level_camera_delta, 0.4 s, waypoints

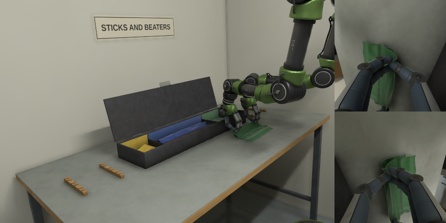R 473 456 1487, 25 93 -26, 64 -36 -68, 0, tips 0 -7 145, 12 4 146, -12 4 147. L 331 456 1354, 25 93 -26, -65 36 67, 0, tips 0 7 145, 12 -3 146, -12 -3 146. Base. Camera 1295, -2 24 97, 100 8 0

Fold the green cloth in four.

R513472486494500495500t500530481i500479488m500476487 L512473486494500495500t500472482i500522488m500521488 B500500500
